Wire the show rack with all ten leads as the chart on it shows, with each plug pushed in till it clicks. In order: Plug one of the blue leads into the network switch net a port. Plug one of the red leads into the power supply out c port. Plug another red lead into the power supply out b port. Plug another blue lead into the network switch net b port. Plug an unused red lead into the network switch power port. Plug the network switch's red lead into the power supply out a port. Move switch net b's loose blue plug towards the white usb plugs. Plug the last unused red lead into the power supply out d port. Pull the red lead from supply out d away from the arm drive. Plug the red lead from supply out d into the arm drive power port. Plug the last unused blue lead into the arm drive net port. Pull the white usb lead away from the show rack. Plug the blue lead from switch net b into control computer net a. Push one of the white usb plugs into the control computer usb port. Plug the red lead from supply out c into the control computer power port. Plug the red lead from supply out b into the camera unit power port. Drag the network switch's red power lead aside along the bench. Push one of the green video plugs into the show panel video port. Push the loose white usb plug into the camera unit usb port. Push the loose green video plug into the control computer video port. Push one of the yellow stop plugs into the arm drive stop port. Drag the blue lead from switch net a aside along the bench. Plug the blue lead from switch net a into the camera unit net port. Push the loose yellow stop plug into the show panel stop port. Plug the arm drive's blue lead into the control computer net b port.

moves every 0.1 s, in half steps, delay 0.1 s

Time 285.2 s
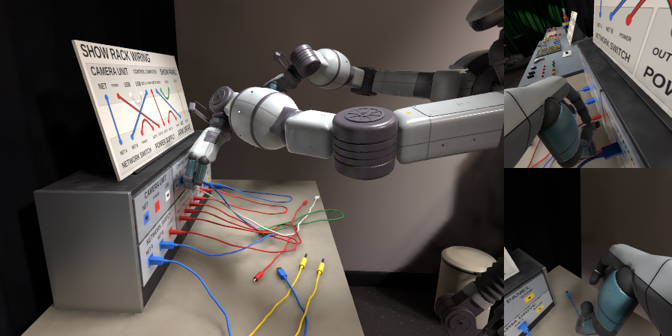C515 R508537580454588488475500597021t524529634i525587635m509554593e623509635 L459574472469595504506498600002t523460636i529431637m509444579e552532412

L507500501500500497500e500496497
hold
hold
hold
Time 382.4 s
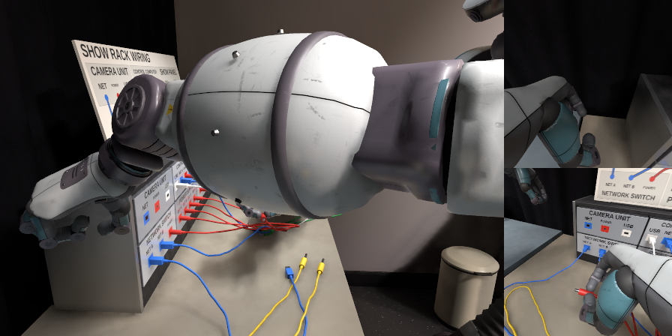C515 R504581439500589454400500499000t525544633i527569635m509556579e575542572 L436560370485588545595499533021t524471633i525413635m508446593e563508285

R502438481t501508496i502492495
R502458488
R501476493t501506498i501493497
R500490497t500504499i500495498
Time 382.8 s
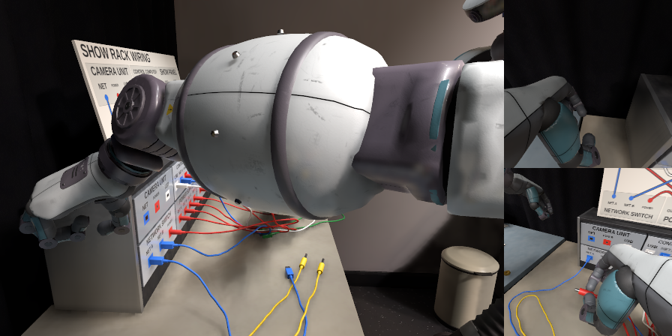C515 R505569436500589454400500499000t525544632i528569635m509556579e570536569 L436560370485588545595499533021t524471633i525413635m508446593e563508285

hold
R500500500
Rt501504498
hold
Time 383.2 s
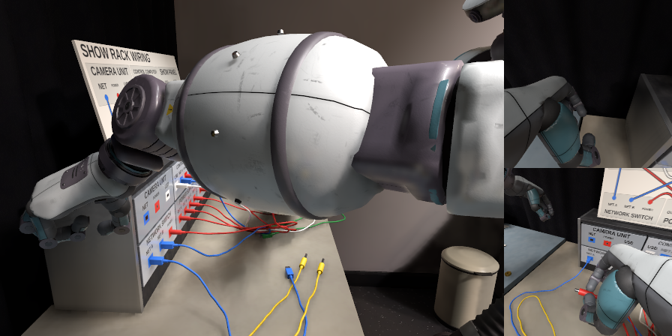C515 R505569436500589454400500499000t525544633i527569635m509556579e569536569 L436560370485588545595499533021t524471633i525413635m508446593e563508285

R497500500 B499500500
R492500501 B496500500
R488500503 B494500500
R486498502 B492500500
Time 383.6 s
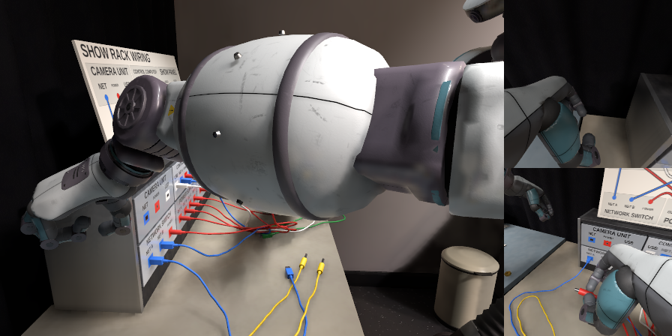C515 R504569436501589454400500499000t525544633i527569635m509556579e570536568 L437560370485588545595499533021t524471633i525413635m508446593e564508285

R483498502 B490500501
R478500503 B489500501
R473500504e495492496 B488500500
R471500505 B486501500
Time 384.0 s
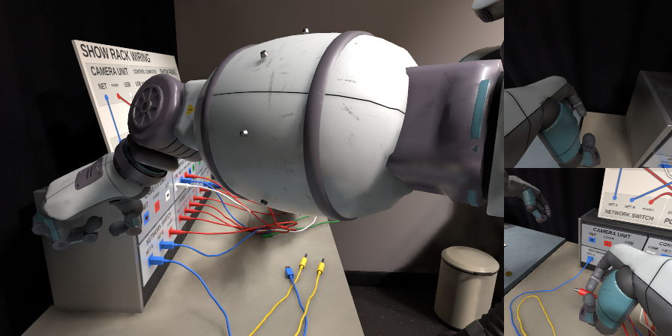C515 R504569435501589454400500499000t525544633i527569635m509556579e573536567 L442560369485588545594499533021t524471633i525413635m508446593e568508284

R471498505 B485501500
R472498503 B484500501
R469498504 B484500501
R468500505 B484500501
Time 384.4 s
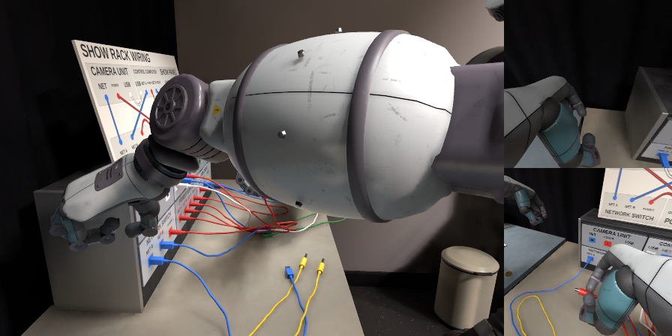C515 R504569435501589454400500499000t525544633i527569635m509556579e578535565 L448560368485588545594499533021t524471633i525413635m508446593e574508283

R469500506 B485500500
R471500505 B485500500
R471500505e492492494 B486501500
R475500503 B487501501
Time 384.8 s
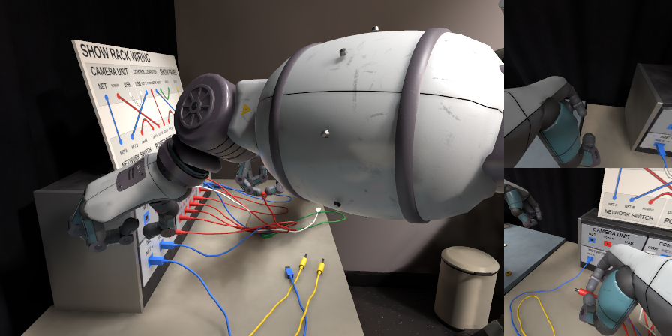C515 R504569436501589454400500498000t525544633i527569635m509556579e584535562 L456560367485588545594499533021t524471633i525413635m508446593e583508282

R478498503502502501500 B489500501
R480500502 B491500501
R483500505 B492500500
R488502503 B494500500
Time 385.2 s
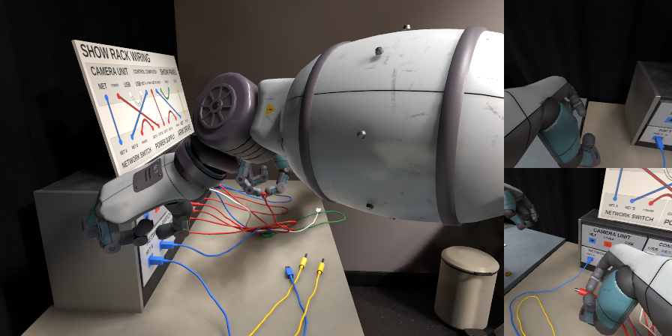C515 R504568435500589455400500499000t525544633i527569635m509556579e586534561 L460560366485588545594500533021t524471633i525413635m508446593e587508282

R494500501 B497500500
hold
hold
hold
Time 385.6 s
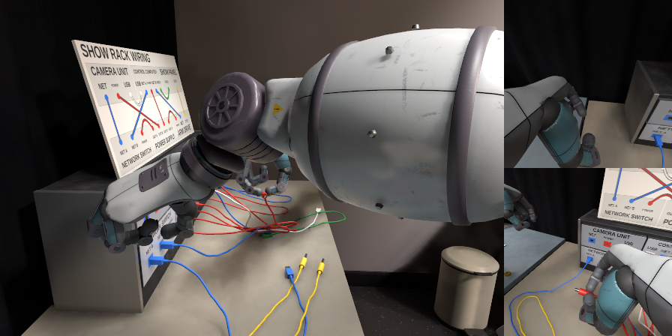C515 R504569436500589455400500499000t525544633i527569635m509556579e587534560 L461560366485588545594499533021t524471633i525413635m508446593e588508282

hold
hold
hold
Re498476503
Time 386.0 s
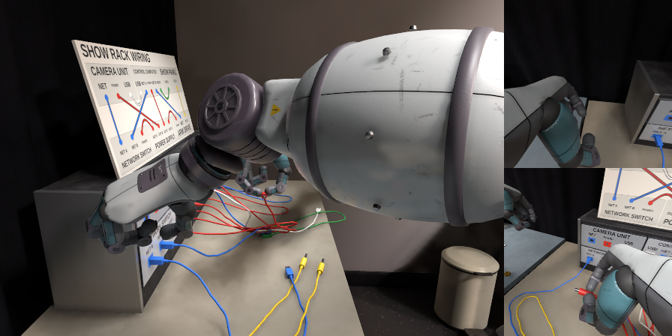C515 R504569436500589455400500499000t525544633i527569635m509556579e587534560 L461560366485588545594499533021t524471633i525413635m508446593e588508282

Re497452508
Ri501495497e497442508
Re498440506
R502500501t501505498e498442503
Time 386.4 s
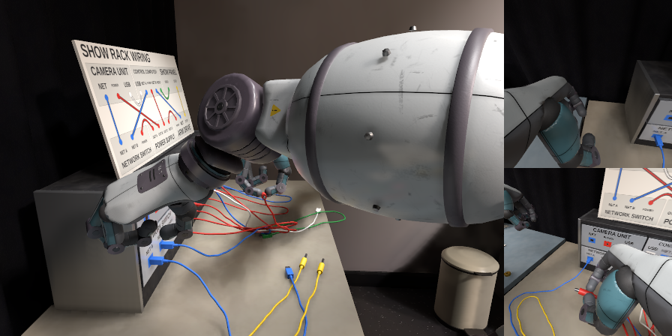C515 R504569435500589455400500499000t525544633i527569635m509556579e587526561 L461560366485588545594499533021t524471633i525413635m508446593e588508282

Re497442500
Rt501504499e497442498
Re497442495
R500500500e498442496
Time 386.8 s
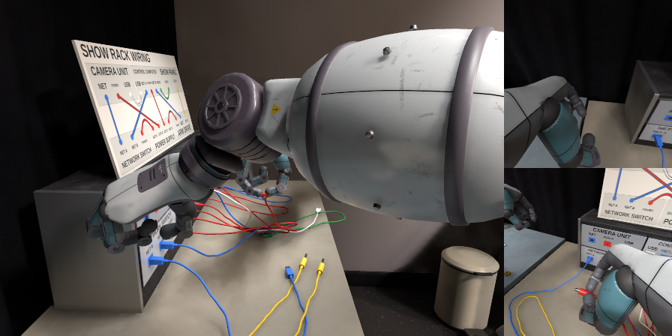C515 R504569435500589455400500499000t525544633i527569635m509556579e586511561 L461560366485588545594499533021t524471633i525413635m508446593e588508282

Re498440493
Rt500504498e497442490
R500500500t500505498e497442488
Rt500504498e497464490
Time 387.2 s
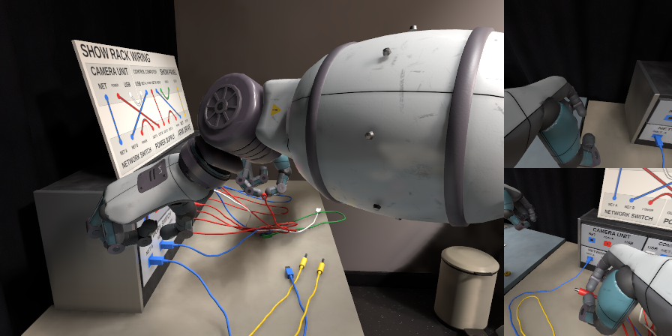C515 R504569435500589454400499499000t525544633i527569635m509556579e586501560 L461560366485588545594499533021t524471633i525413635m508446593e588508282

hold
R500500503501500498500
R499498502
hold
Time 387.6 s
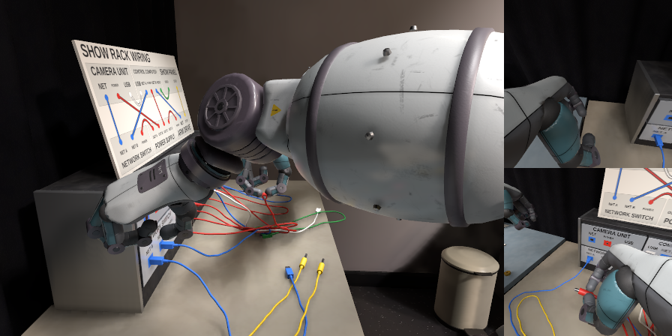C515 R504569436500589455400500499000t525544633i527569635m509556579e586497559 L461560366485588545594499533021t524471633i525413635m508446593e588508282

hold
R493500499500506500500
R484500500500516500500
R473498499500530500500
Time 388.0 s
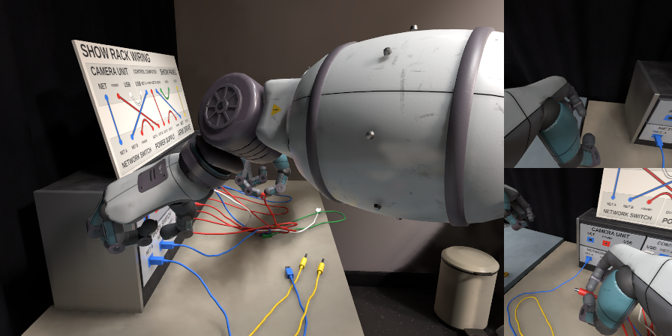C515 R503569436499589455400500502000t525544633i527569635m509556579e585497559 L461560366485588545594499533021t524471633i525413635m508446593e588508282

R463498499500544500500t501505498e469504462
R451500497500558500500t501506498i501494497e457500445
R444498496502570501500t501507497i502493496e444500425
R439498493502574501500t501508497i502492496e437500406
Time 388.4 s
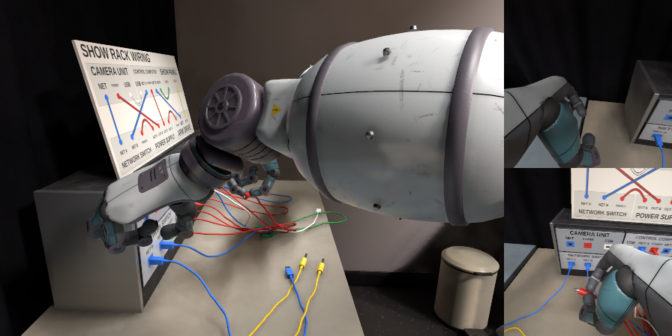C515 R494568436483589457407501537000t525544633i527569635m509556579e579498552 L461560366485588545594500533021t524471633i525413635m508446593e588508282

R438502494503576500500t501508496i502491495e435502395
R435500495503576500500t501509496i501490494e438496385
R435508495503576500500e440510376
R435510495502576501500e445520372
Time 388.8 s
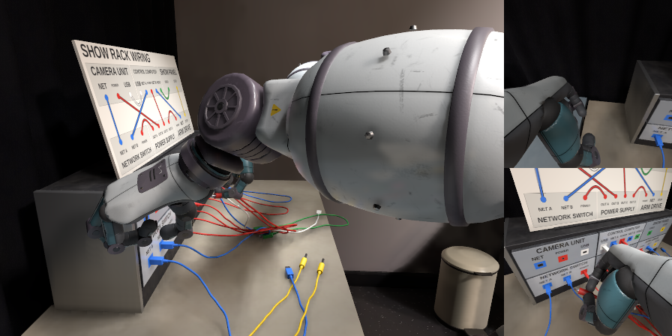C515 R480568436464589472441501581000t525544633i527569635m509556579e567498532 L461560366485588545594499533021t524471633i525413635m508446593e588508282

R437516493502576501500e452526367
R435516495503576500500e460528361
R438520494503572500500e468536360
R447522496504548501500e482534394
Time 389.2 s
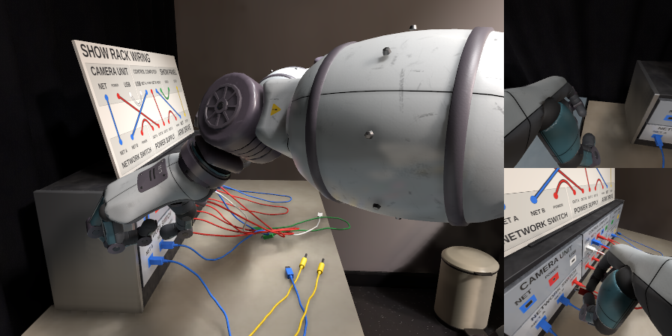C515 R465571436455589495492501600000t525544633i527569635m509556579e557504505 L461560366485588545594499533021t524471633i525413635m508446593e588508282

R457522499503524502500e489528430
R468514505e494516462
R481510505e496510482
R489502501e499502492
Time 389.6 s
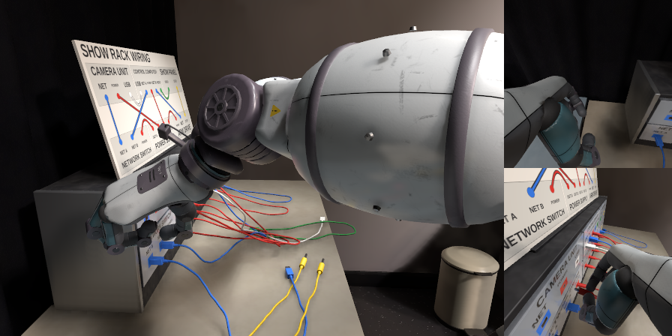C515 R457576437455589504509500600000t525544633i527569635m509556579e554510489 L461560366485588545594499533021t524471633i525413635m508446593e588508282

R494504498500500500500t501508497i502492495e501502496
Rt500505498i501494497
Rt500504498i501495497
hold
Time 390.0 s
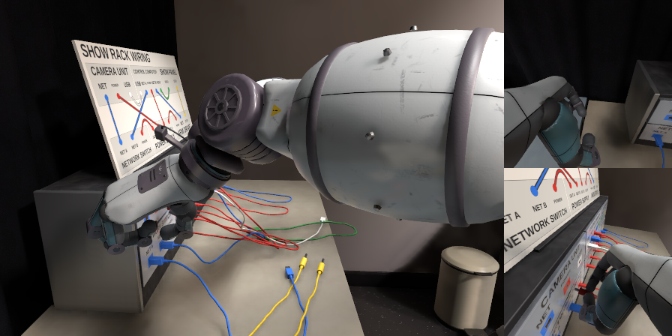C515 R456576437455589504509500600000t525544633i527569636m509556579e554510487 L461560366485588545594499533021t524471633i525413635m508446593e588508282

hold
R499498502500500497500
R496498502499500494500
R494498501500500490500
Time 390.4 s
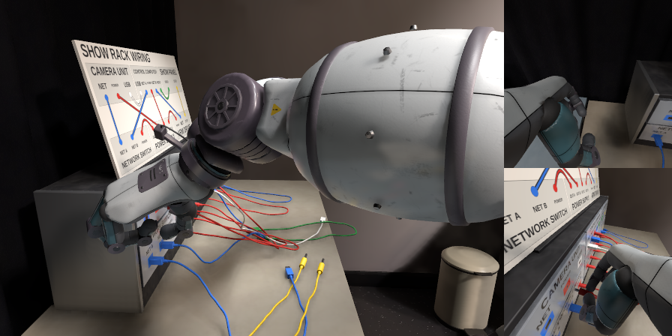C515 R456576437456590504509500600000t525544633i527569636m509556579e554510487 L461560366485588545594499533021t524471633i525413635m508446593e588508282

R493496502500500487500
R493494502498500486500
R492494504500500484500
R490498503501500486500
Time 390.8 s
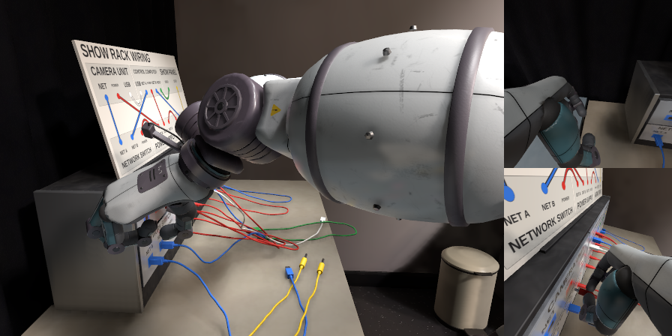C515 R455575438465594503509500600000t525544633i527569636m509556579e554510484 L461560366485588545594499533021t524471633i525413635m508446593e588508282

R489498501500500490500
R492498501499500494500
R493498502
R493500502
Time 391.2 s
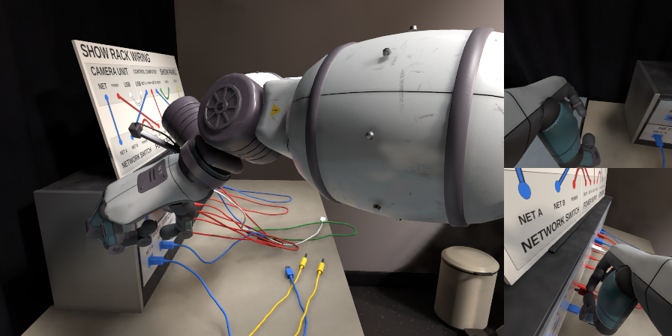C515 R453575438472596503509499600000t525544633i527569636m509556579e554510479 L461560366485588545594499533021t524471633i525413635m508446593e588508282

R493500499
R494500498e497510490
R496500499500502500500e501516496
Rt502505498i501494496e501512498
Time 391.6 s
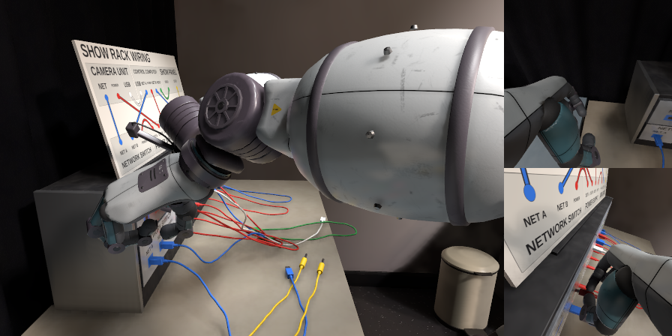C515 R452575438472596503509499600000t524544633i527569636m509556579e554511478 L461560366485588545594499533021t524471633i525413635m508446593e588508282

R497500500t502506498i501493496
Rt502507497i502492495
Rt502508497i502491495
Rt502511495i502488493m500500501
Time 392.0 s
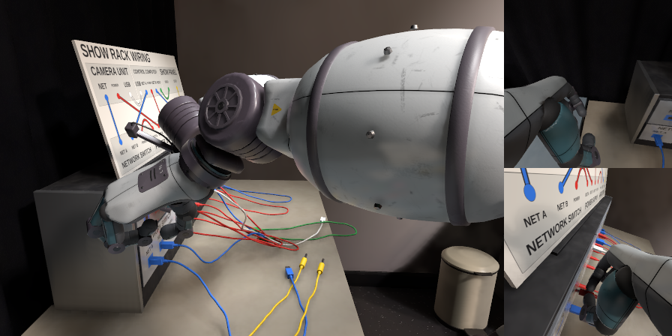C515 R452575438472596504510499600000t525544633i527569635m509556579e554513477 L461560366485588545594499533021t524471633i525413635m508446593e588508282

Rt504519490i504481487m500499502
R497500500500504500500t505525485i506476482m500500501
R494500501502508501500t505526485
R492500501500510503500i506475482m500500499
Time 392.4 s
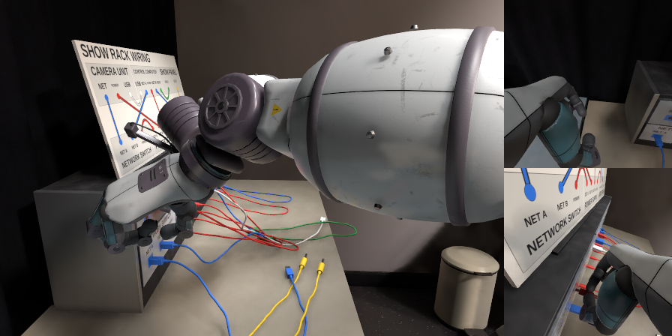C515 R452575437472596504512499599000t525544633i527569635m509556580e554513475 L461560366485588545594499533021t524471633i525413635m508446593e588508282

R489500501m500500499
R485500503502504501500i506475481
R483500505
R481500505500502500500
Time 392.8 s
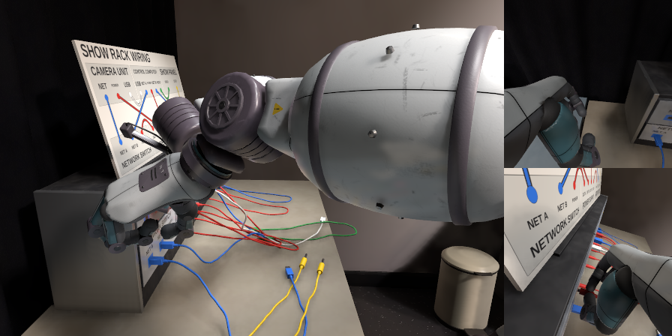C515 R451575437471596506515499599000t524545633i527569636m509556579e554514471 L461560366485588545594500533021t524471633i525413635m508446593e588508282

R478500505t504525485i506475482
R479502504
R481500505
R478500505
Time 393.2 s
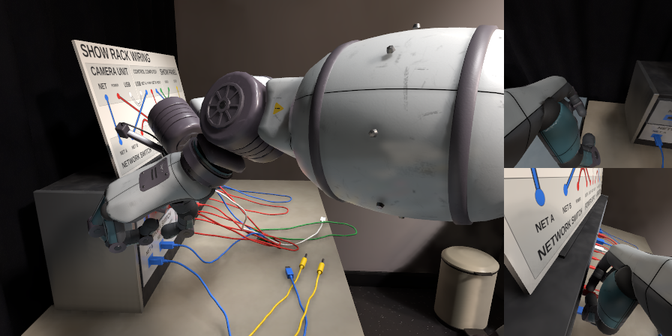C515 R449575437471596506516499599000t521546633i527569636m509556579e554514469 L461559366485588545594500533021t524471633i525413635m508446593e588508282

hold
R497504500
R499502502
hold
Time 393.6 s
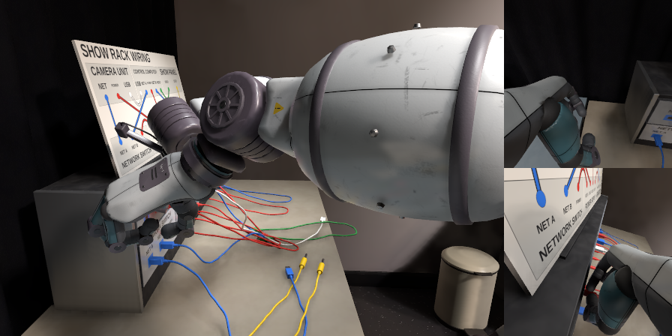C515 R449575437471595506516499599000t520546632i527569637m509556579e554515469 L461560366485588545594500533021t524471633i525413635m508446593e588508282

R496502502
hold
hold
R497502500500500500500
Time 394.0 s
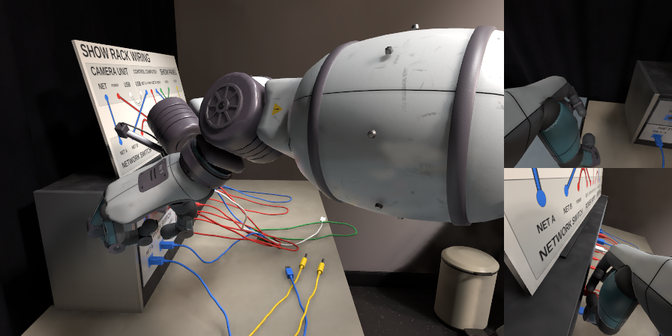C515 R449575437471596506516499599000t520546632i527569637m509556579e554515469 L461560366485588545594499533021t524471633i525413635m508446593e588508282

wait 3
Rt506519490i505480487
Rt502507497i501493496
Rt500499500i500500501
Ri500501500
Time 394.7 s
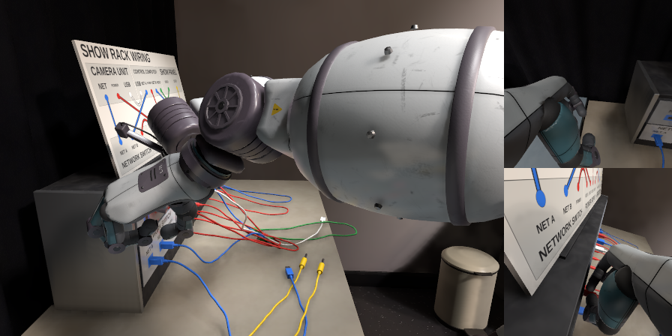C515 R449575438471595506516499599000t520546633i527569637m509556579e554514469 L461560366485588545594499533021t524471633i525413635m508446593e588508282

Rt500499500i500501500
Rt500499500i500501500
Rt501497500i500503500
R500502500t502492500i499508499m500499504
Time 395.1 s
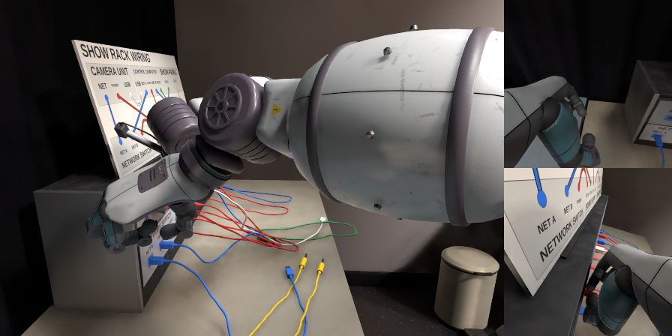C515 R448575438471595506516499599000t519544633i527571637m509556579e554514469 L461560366485588545594499533021t524471633i525413635m508446593e588508282

Rt504492500i499508498m500500507
Rt503496501i499504499m500500507
Ri500501500m500500508
R502496501m500500506
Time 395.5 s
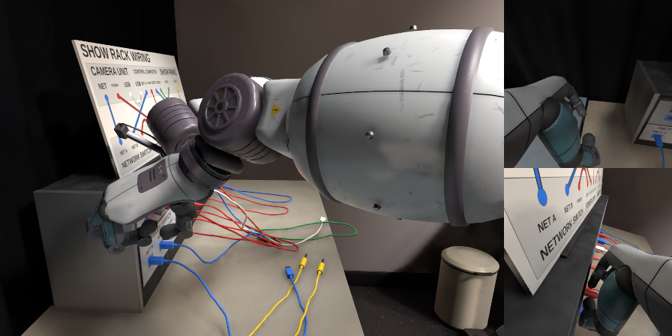C515 R448575437471596506516499599010t523537633i526578635m509555586e554515469 L461560366485588545594499533021t524471633i525413635m508446593e588508282

R503492502t501501500m500499506
R509482502
R518472504500498497500
R529456521
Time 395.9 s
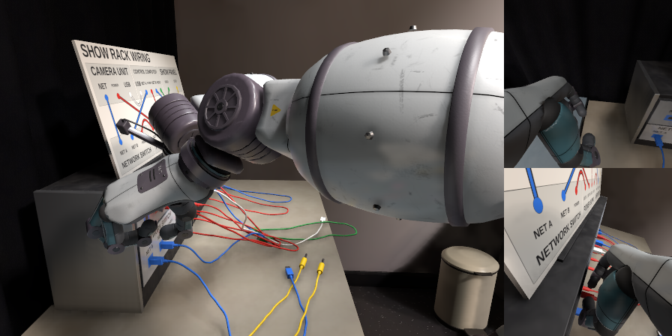C515 R450573438471596506516499599008t524538633i526578636m509554593e554513471 L461560366485588545594499533021t524471633i525413635m508446593e588508282

R538444545498496496500
R533454580498492493500e506464615
R525474607499492492500e510474616
R518488619499492489500e519486617
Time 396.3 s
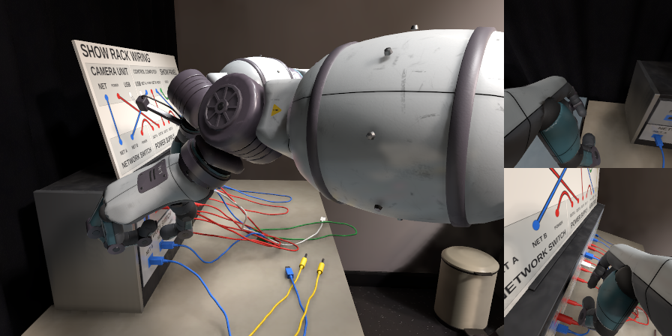C515 R457563450473596504512499599008t524538633i526578636m509554593e554507489 L461560366485588545594499533021t524471633i525413635m508446593e588508282

R515496619497492490500e523490613
R521504619499492492500e529494612
R529506615499492492500e534496609
R546520606500492490500e541506609
